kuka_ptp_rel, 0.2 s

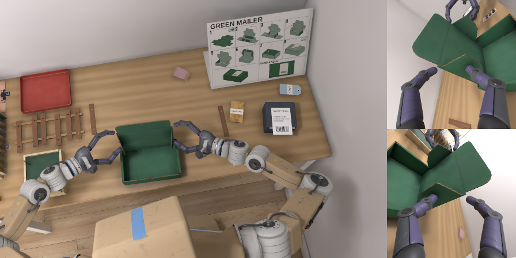R joints 35 50 -62 106 -9 2 88, 455 -103 184, 52 82 -24, 61 -16 78, 59, tips 0 -38 146, 0 38 146. L joints 31 48 -49 99 -22 12 84, 465 122 187, 46 -86 -23, -62 -12 -78, 58, tips 0 38 146, 0 -37 147. Torso joints 555. Base. Camera 9 -77 1438, 34 -7 -94, -18 -98 0

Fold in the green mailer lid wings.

R: PTP_REL {A1 4.31, A2 -0.59, A3 0.38, A4 -1.40, A5 -7.75, A6 -0.42, A7 8.44}
R: GRIP(57.6)
R: SET_index({index_x 0.0, index_y -1.1, index_z 0.1})
L: PTP_REL {A1 4.83, A2 -1.00, A3 -0.48, A4 -2.21, A5 -7.30, A6 -0.69, A7 7.40}
L: GRIP(57.6)
